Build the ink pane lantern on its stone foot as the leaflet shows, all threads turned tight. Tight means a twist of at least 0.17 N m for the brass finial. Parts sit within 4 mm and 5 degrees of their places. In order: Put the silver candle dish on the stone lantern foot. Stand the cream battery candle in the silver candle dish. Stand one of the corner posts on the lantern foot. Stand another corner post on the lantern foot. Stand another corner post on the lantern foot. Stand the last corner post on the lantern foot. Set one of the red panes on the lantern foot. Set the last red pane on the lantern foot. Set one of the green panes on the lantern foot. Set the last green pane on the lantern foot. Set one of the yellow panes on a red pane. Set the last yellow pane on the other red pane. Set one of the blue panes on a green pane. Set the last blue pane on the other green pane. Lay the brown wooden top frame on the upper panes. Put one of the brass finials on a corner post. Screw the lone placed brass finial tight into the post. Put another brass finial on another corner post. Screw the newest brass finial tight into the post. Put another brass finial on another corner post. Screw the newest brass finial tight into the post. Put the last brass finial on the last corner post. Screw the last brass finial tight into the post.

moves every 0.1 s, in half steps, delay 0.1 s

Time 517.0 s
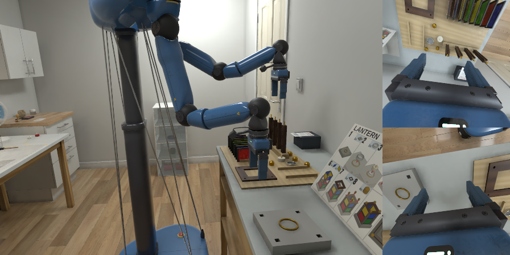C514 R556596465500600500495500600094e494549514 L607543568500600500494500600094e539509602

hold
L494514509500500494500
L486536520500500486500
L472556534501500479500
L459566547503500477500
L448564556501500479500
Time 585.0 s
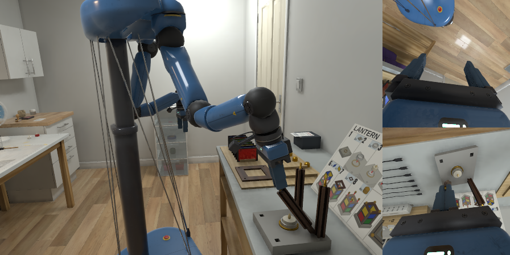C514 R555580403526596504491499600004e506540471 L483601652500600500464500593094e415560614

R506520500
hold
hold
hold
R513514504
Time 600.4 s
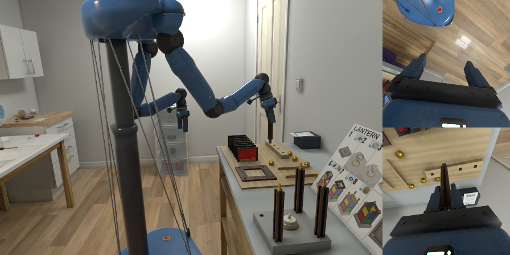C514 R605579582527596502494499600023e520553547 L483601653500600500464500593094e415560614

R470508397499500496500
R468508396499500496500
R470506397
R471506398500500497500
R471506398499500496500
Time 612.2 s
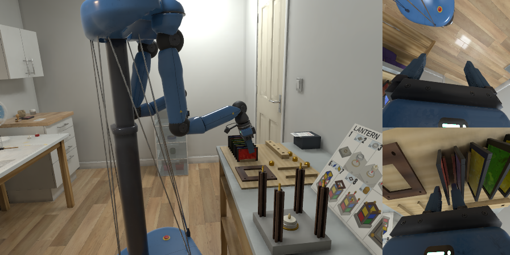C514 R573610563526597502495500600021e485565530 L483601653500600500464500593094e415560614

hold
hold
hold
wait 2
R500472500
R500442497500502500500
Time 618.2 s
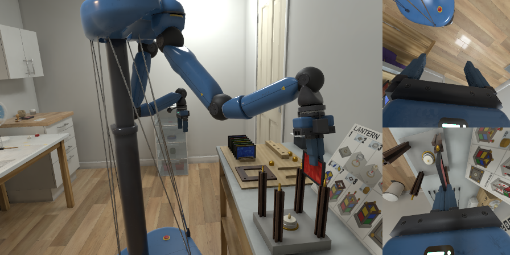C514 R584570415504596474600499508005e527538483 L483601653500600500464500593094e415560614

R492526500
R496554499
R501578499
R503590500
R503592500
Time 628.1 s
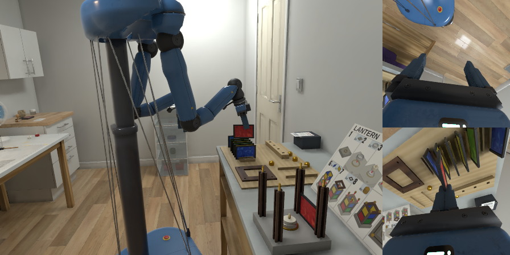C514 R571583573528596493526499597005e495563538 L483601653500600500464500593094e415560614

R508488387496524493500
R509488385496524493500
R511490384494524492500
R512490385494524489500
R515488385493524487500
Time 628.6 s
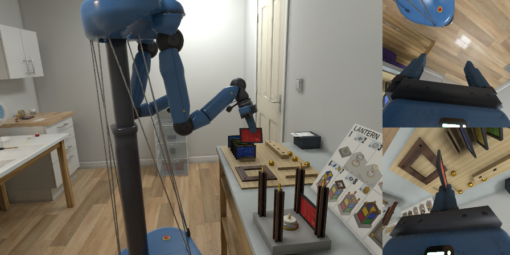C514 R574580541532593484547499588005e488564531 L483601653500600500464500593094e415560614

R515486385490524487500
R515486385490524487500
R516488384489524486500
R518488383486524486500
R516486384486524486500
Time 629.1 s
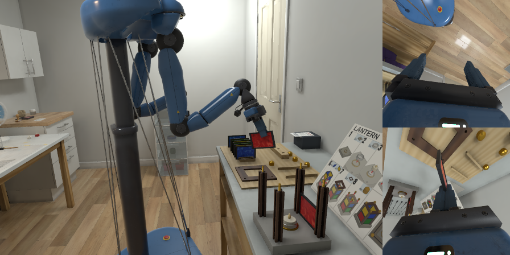C514 R578576510538587468565500576005e486565528 L483601653500600500464500593094e415560614

R512484383489524489500
R506484383489524492500
R501484385491524494500
R495482385493524496500
R488482387496524499500
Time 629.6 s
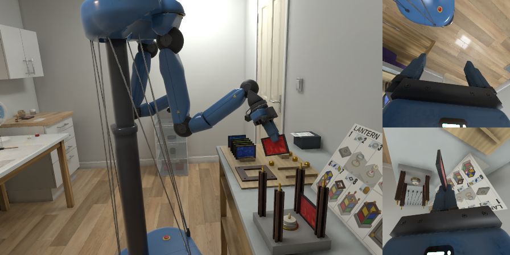C514 R579572478535581452580500559005e492564525 L483601653500600500464500593094e415560614

R482482387500526500500
R477482390503526503500
R470480391504526504500
R467480394509524506500
R461480397513524504500
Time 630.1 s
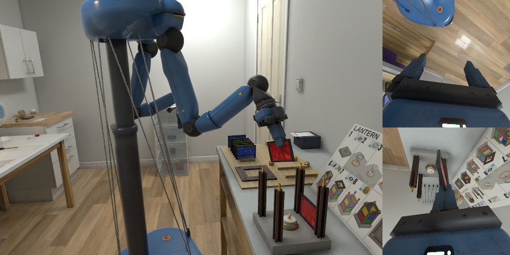C514 R572567448521584449592500539005e503561514 L483601653500600500464500593094e415560614

R455478400516526504500
R453478406517524506500
R451478410518522507500
R451480418520522506500
R459484434518520504500
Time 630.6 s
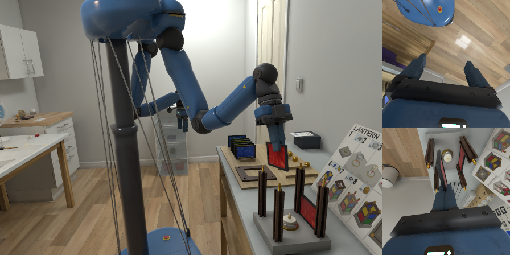C514 R559561422506592462599500517005e511552494 L483601652500600500464500593094e415560614

R466488446514514503500
R479494465510510501500
R487500479506506500500
hold
hold
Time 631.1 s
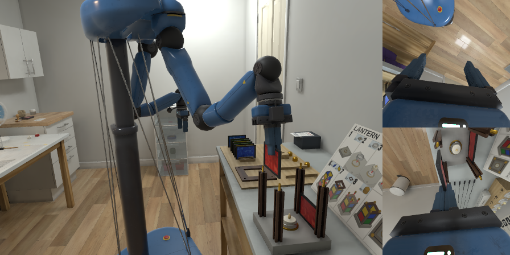C514 R554560413502595470600500509005e512547485 L483601652500600500464500593094e415560614

hold
R500500500
hold
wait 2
R497504500500500497500
R494512500500502494500
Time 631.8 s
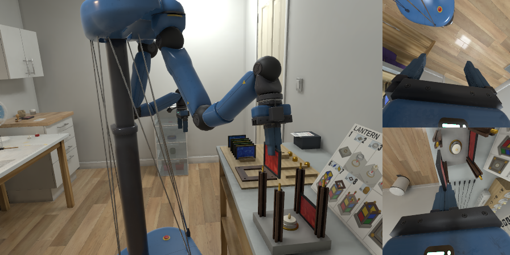C514 R554561413503595469600500509005e512548485 L483601653500600500464500593094e415560614

R496520499
R499526499500500500500
R500524500
R500516503
R500508503
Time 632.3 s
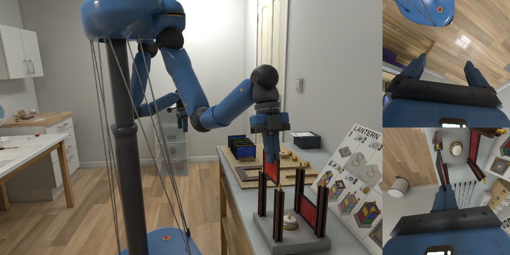C514 R553567413504595469600498508005e510550487 L483601652500600500464500593094e415560614

R500504503
R500504503
R500508500503500500500
R500512497507500501500
R503512494508500500500
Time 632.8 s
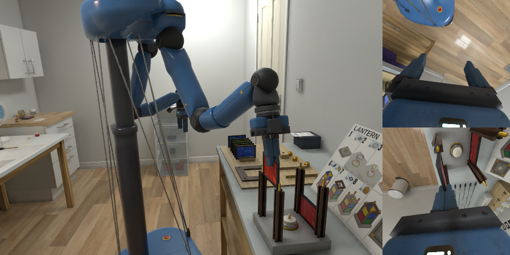C514 R553569413504596472600499508005e510550487 L483601653500600500464500593094e415560614

R504506496506500500500
R501502499
hold
hold
R494508500
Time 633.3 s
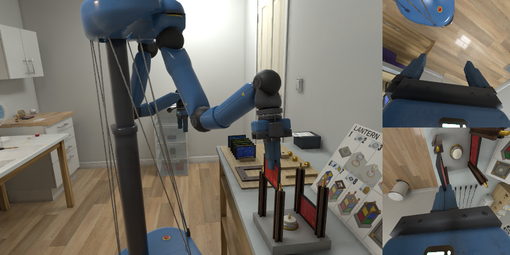C514 R554570413504597474600498508005e510549486 L483601653500600500464500593094e415560614

R493524499
R496552499
R501578499
R503590500
R501590501
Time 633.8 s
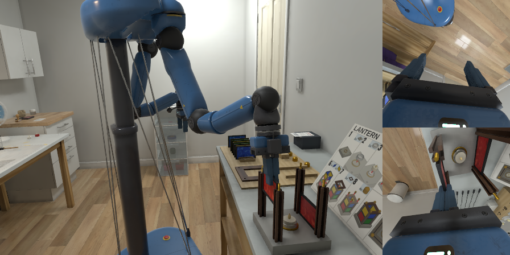C514 R553586412503597474600499508005e507552490 L483601652500600500464500593094e415560614

R500590503
R500584500
R500558500
R500526500
R500506500
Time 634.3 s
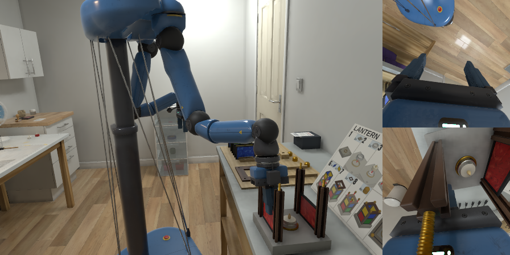C514 R553605412504597474600498508005e505554493 L483601652500600500464500593094e415560614

hold
hold
R500500500500500500517
hold
hold
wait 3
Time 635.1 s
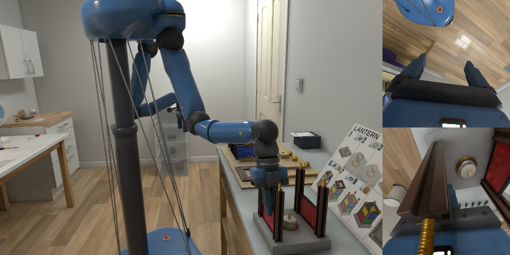C514 R553605412504597474600498508022e505554493 L483601653500600500464500593094e415560614

hold
hold
hold
hold
R500470500
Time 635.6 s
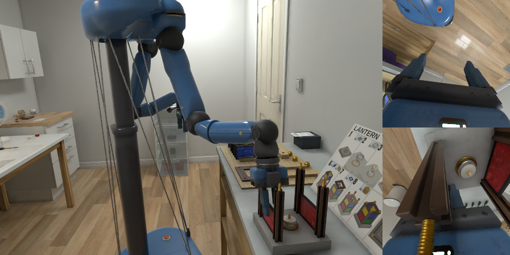C514 R553605412504597474600498508022e505554493 L483601653500600500464500593094e415560614

R500438500
R500414500
R499402501
R500400500
R501408501500500500504
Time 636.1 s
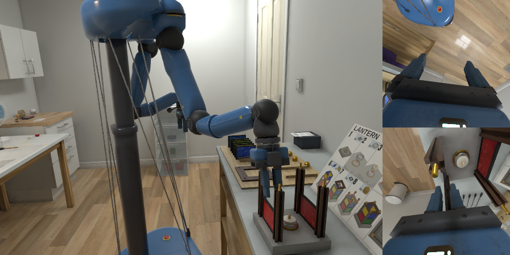C514 R553584412504596474600498508022e507552489 L483601653500600500464500593094e415560614

R501430513500496500500
R504454530499490501500
R507476561494480500500
R510490589492472500500
R512498602490470499500
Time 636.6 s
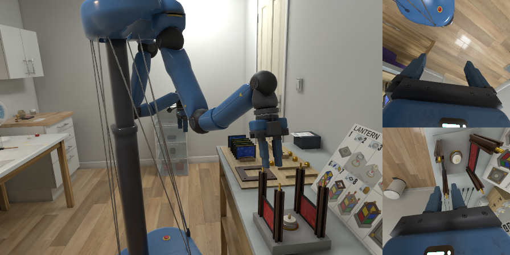C514 R555570422507596471598498519026e506555496 L483601652500600500464500593094e415560614

R513504606493468499500
R513510606496468499500
R513512606497470497500
R512514605499472499500
R512516607500472500500
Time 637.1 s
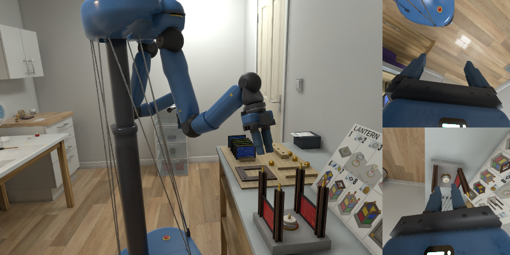C514 R558572452518593469588499547026e496562515 L483601653500600500464500593094e415560614

R512518607500472500500
R512518607501474501500
R512520607503474503500
R512524607504474501500
R513526606504476501500
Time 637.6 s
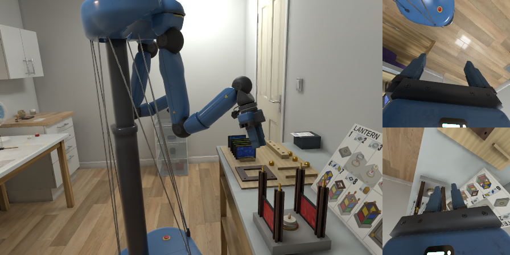C514 R561576482524594475573500568026e485565526 L483601653500600500464500593094e415560614

R512526605504476504500
R511524606504476504500
R512524607504478504500
R512526607504476504500
R512524607504476504500
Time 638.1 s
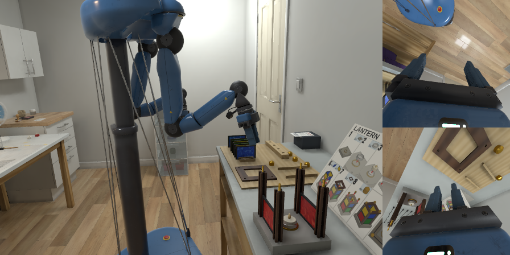C514 R564583511525595483556500583026e479565528 L483601653500600500464500593094e415560614

R512524607503476503500
R512524607503474503500
R511522609503474503500
R512520607503476503500
R513522609503476503500
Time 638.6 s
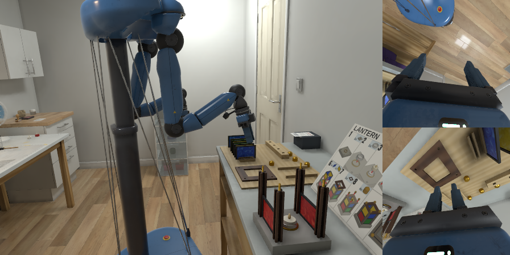C514 R567589541525596490535501594026e482565529 L483601653500600500464500593094e415560614

R512522610501474501500
R512520610501472501500
R512518607503474500500
R512518602503476500500
R512518596501476501500
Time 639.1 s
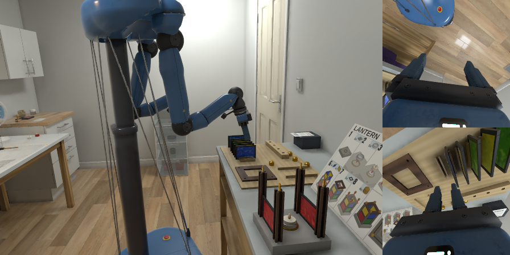C514 R569595570526597497511500599026e490564534 L483601653500600500464500593094e415560614

R509516582500480500500
R507516564501484499500
R506516540503490500500
R502514521501494501500
R500508508
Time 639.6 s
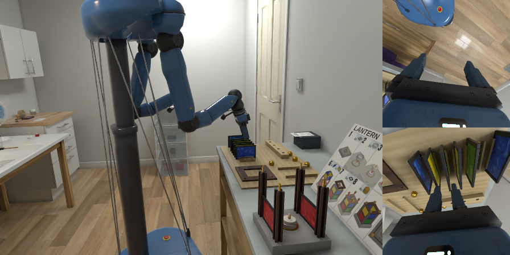C514 R571599588526597501496500600026e495563540 L483601653500600500464500593094e415560614

hold
hold
hold
hold
R499520499
R499540499
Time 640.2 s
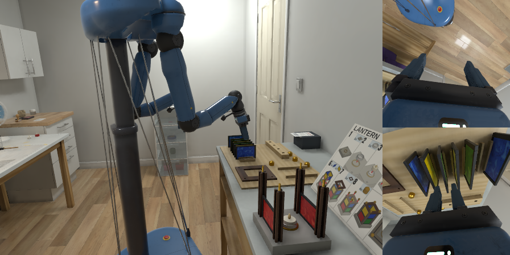C514 R571600588526597501496500600026e495563540 L483601653500600500464500593094e415560614

R501546499
R501542499
R499526499
hold
hold
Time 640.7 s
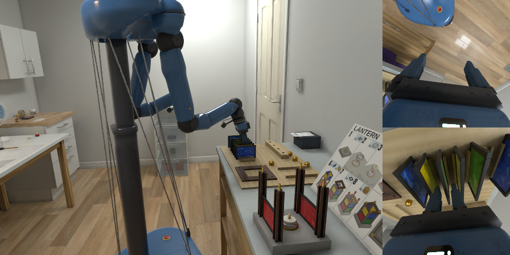C514 R571610588525597501496500600026e494563539 L483601653500600500464500593094e415560614

R500498500501500499474
hold
hold
hold
hold
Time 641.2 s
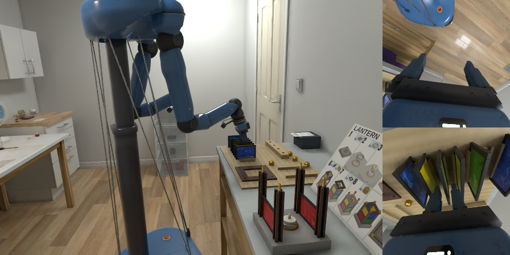C514 R571610588526597502496499600020e493563538 L483601653500600500464500593094e415560614

hold
hold
hold
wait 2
R500470500
R500438500
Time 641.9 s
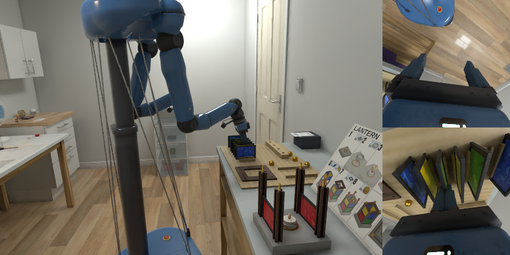C514 R571608588526597502496499600005e493563539 L483601653500600500464500593094e415560614

R499416496
R498408484
R500422455
R501442422499500499500
R501462402
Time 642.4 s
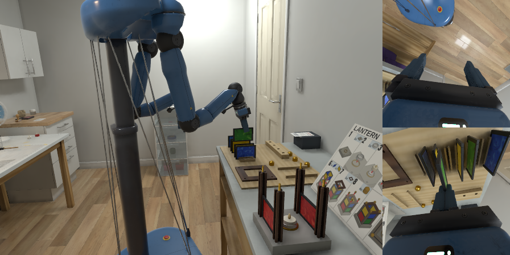C514 R571586578527596502495499600005e495563538 L483601653500600500464500593094e415560614

R502474393
R505478392499498499500
R508478392499498496500
R509478394499500496500
R511478392499500496500
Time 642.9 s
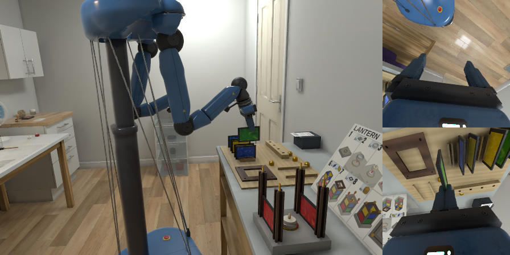C514 R573580549529596502494499600005e489564531 L483601653500600500464500593094e415560614

R513476392500500494500
R515476394499500493500
R518476394499500493500
R521474394499500493500
R521474394499500493500
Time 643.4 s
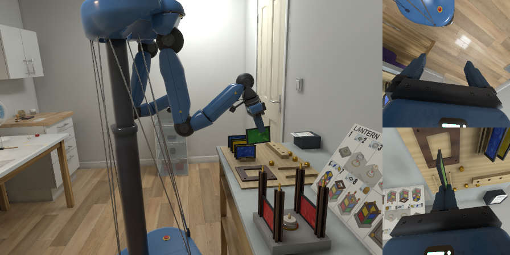C514 R577573519535594503494499600005e492564526 L483601653500600500464500593094e415560614

R521474394500500492500
R522474395500500492500
R522474395500500492500
R521474394499500493500
R518476394499500493500
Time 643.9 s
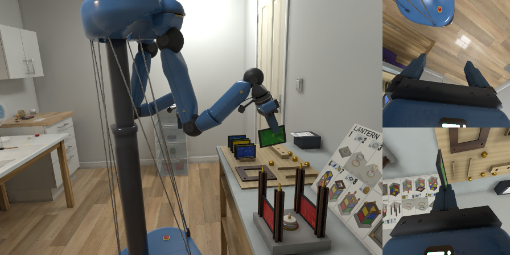C514 R583566490542591503493499600005e503561517 L483601653500600500464500593094e415560614

R512478394500500494500
R508480392499500496500
R504482394
R499482393
R495486394
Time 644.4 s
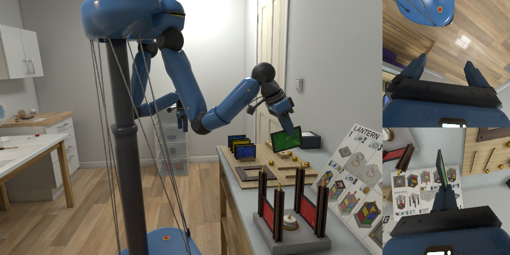C514 R585560460544590503492500600005e511555501 L483601653500600500464500593094e415560614

R491488393500500503500
R485490393499500504500
R482492393499500504500
R478496394499500507500
R474496396499500510500
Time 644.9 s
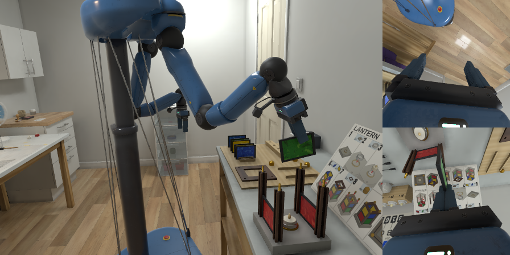C514 R581558430540591504492499600005e515544483 L483601653500600500464500593094e415560614

R470498400499500510500
R470500405497500509500
R473504422497500509500
R480506441497500509500
R487506462
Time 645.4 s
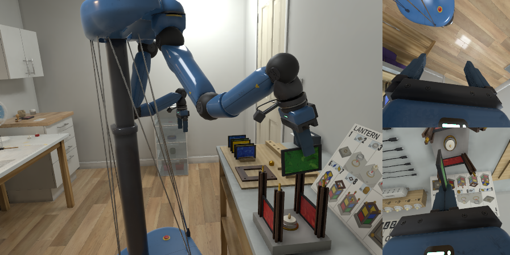C514 R574559406533595503491500600005e516532468 L483601652500600500464500593094e415560614

R493506479
R496506490499500501500
R499502499
hold
hold
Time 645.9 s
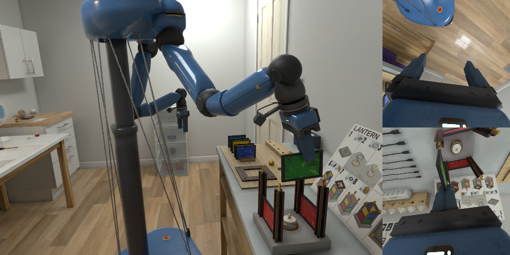C514 R573560403531595503491500600005e516531467 L483601653500600500464500593094e415560614

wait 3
R501520501501502501500
R501536501
R501532501501500501500
R500518500
R497508500
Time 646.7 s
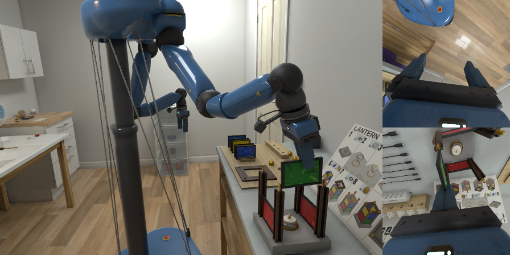C514 R573566404530595504492499600005e516532468 L483601653500600500464500593094e415560614

R494504500
R497504500
R500508500
R503512503500500506500
R506512506499500510500
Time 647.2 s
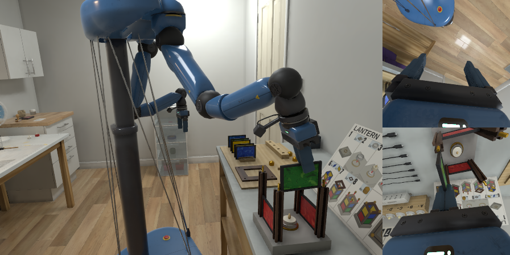C514 R572568404530595504492499600005e516532468 L483601653500600500464500593094e415560614

R506506503499500507500
hold
hold
R499498501
R500500500
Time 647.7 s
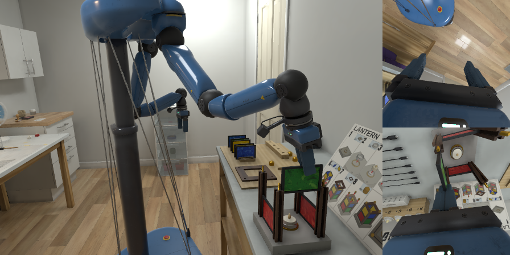C514 R573570404526597503492499600005e517532469 L483601653500600500464500593094e415560614

R501510496
R501522493
R500552497
R499580501
R500590503
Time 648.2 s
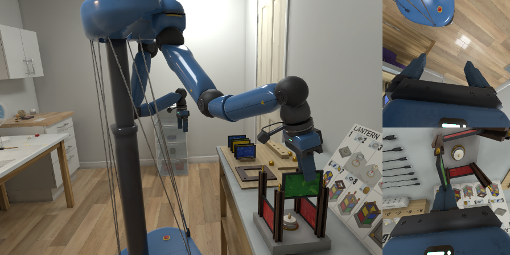C514 R573579403526597503492499600005e516533469 L483601653500600500464500593094e415560614

R500590503
R499590501
R499584501
R500556500
R500526500
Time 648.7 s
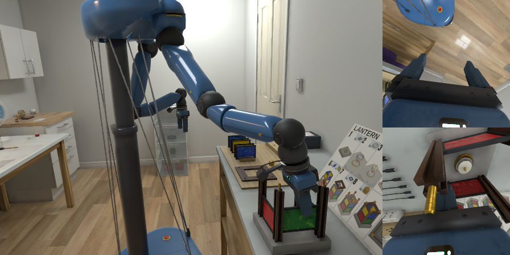C514 R573603404526597503492499600005e517532469 L483601653500600500464500593094e415560614

R500506500
hold
hold
hold
R500500500500500500517
hold
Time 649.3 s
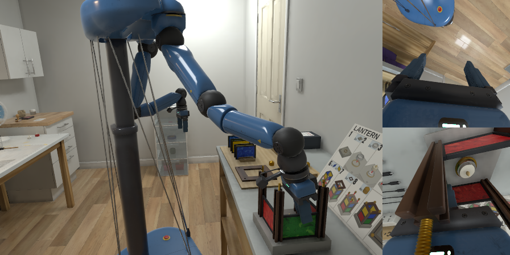C514 R573605404526597503492499600005e517532469 L483601653500600500464500593094e415560614

hold
hold
hold
hold
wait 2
R500494500 L500494500
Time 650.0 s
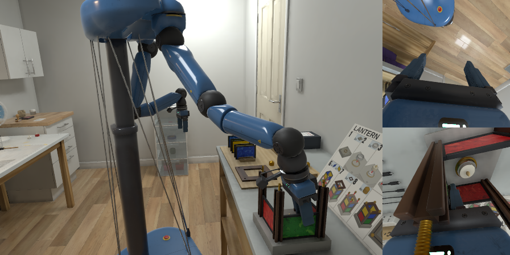C514 R573605404526597503492499600022e517532469 L483601653500600500464500593094e415560614

R500482500e500480497 L500482500e500482500
R500466500e500460497 L500468500e500464500
R499458499e500452497 L500460500e499456499
R499464501e501460499 L499464501e499462499
R499476501e501474499 L499476501e500476500
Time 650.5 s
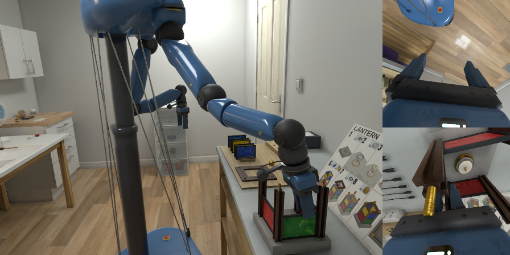C514 R573597404526597503492499600022e517524469 L483594652500600500464500593094e415551614

hold
R500498500
hold
hold
hold
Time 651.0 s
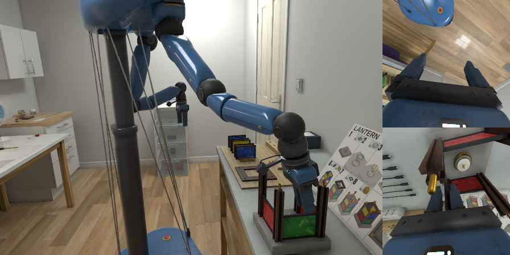C514 R573595404526597503492499600022e517523469 L483592653500600500464500593094e415550614

R497500528500500500504
R496500558
R495502585
R494500600
R494502609
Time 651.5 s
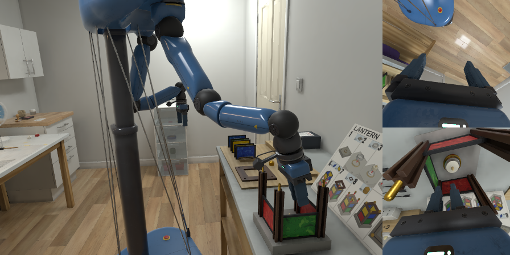C514 R573595418526597503492499600026e511538484 L483592652500600500464500593094e415550614

R492502608
R492502608
R492502608503502500500
R494502606
R494502606500500500500
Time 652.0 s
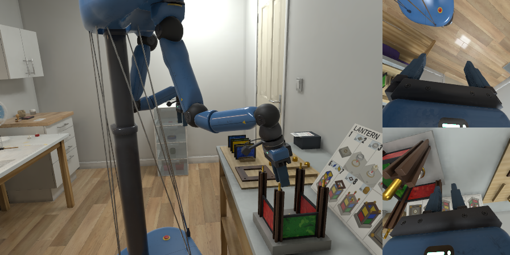C514 R570595447526597503493499600026e501550506 L483592653500600500464500593094e415550614

R494502606500500500500
R492500605
R492500605
R492502605
R492502605
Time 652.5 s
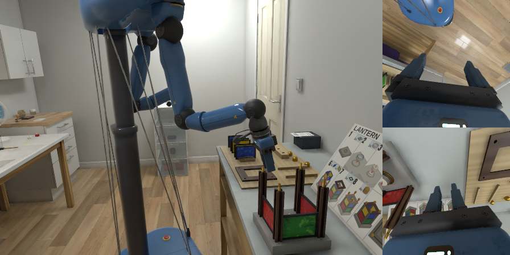C514 R568596477526597502493500600026e488555523 L483592653500600500464500593094e415550614

R492502605
R492502605
R495500605500502500500
R495500605
R495502605
